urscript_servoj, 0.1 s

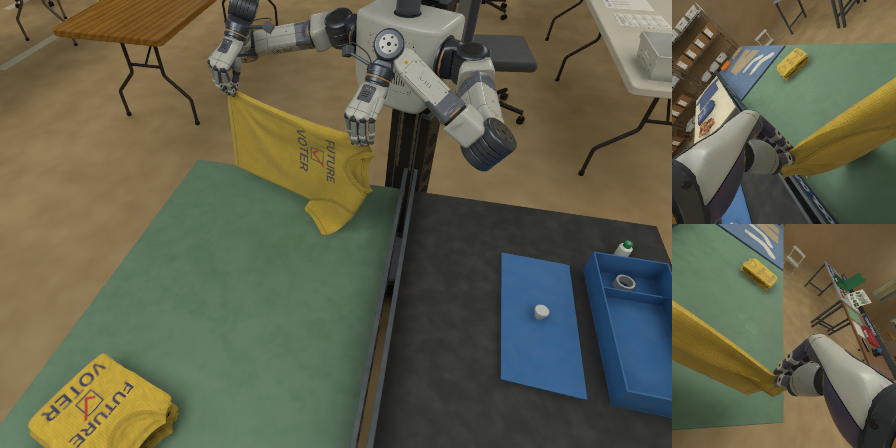R joints 64 59 -28 120 67 -104 40, 498 -300 1149, 1 0 -100, 100 4 1, 0, tips 15 42 125, 22 53 126, 4 52 126, -12 47 122, -28 49 110. L joints 81 34 -52 123 61 -115 71, 487 123 1147, 0 0 -100, -100 -4 0, 0, tips 16 -38 126, 21 -52 126, 3 -50 126, -12 -47 122, -28 -49 110. Torso joints 703. Camera 1248 616 1769, -56 -42 -71, -59 81 0
servoj([1.1088, 1.0240, -0.4943, 2.0968, 1.1686, -1.8182, 0.6992]) # right
rq_move(255) # right
set_thumb([0.015, 0.042, 0.125]) # right
set_index([0.022, 0.053, 0.126]) # right
set_middle([0.004, 0.052, 0.126]) # right
set_ring([-0.012, 0.047, 0.122]) # right
set_little([-0.028, 0.049, 0.110]) # right
servoj([1.4199, 0.6003, -0.9119, 2.1381, 1.0562, -2.0138, 1.2307]) # left
rq_move(255) # left
set_thumb([0.016, -0.038, 0.126]) # left
set_index([0.021, -0.052, 0.126]) # left
set_middle([0.003, -0.050, 0.126]) # left
set_ring([-0.012, -0.047, 0.122]) # left
set_little([-0.028, -0.049, 0.110]) # left
set_torso([0.703])

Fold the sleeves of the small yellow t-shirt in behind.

servoj([1.2320, 1.1330, -0.5595, 2.1683, 1.3149, -1.8252, 0.7923]) # right
set_thumb([0.021, 0.086, 0.099]) # right
set_index([0.018, 0.027, 0.113]) # right
set_middle([0.005, 0.038, 0.118]) # right
servoj([1.5373, 0.6273, -0.9423, 2.1834, 1.2039, -2.0151, 1.3160]) # left
set_thumb([0.022, -0.085, 0.098]) # left
set_index([0.018, -0.025, 0.112]) # left
set_middle([0.006, -0.036, 0.118]) # left
